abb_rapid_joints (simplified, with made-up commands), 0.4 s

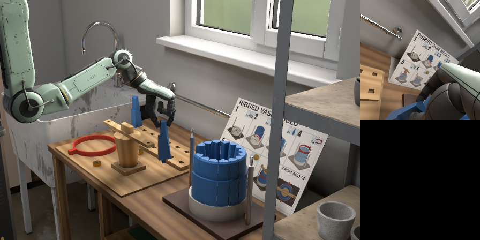R joints 17 -5 116 -25 -77 26, 490 -206 231, -4 -14 -99, 68 -73 8, 9, tips 20 36 148, 21 74 150, 8 54 76, -13 52 67. Torso joints 831. Camera -701 -1155 814, 75 56 -35, 59 -80 0
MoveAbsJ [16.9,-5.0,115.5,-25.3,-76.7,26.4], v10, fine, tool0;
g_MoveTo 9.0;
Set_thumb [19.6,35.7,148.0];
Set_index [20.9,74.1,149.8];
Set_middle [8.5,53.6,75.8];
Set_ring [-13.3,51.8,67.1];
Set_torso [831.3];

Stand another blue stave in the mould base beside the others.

MoveAbsJ [30.8,-5.4,116.9,-22.5,-76.8,21.1], v300, fine, tool0;
g_MoveTo 0.0;
Set_thumb [21.7,54.0,142.4];
Set_index [23.8,55.7,143.7];
Set_middle [8.4,53.4,75.9];
Set_ring [-13.3,51.8,67.0];
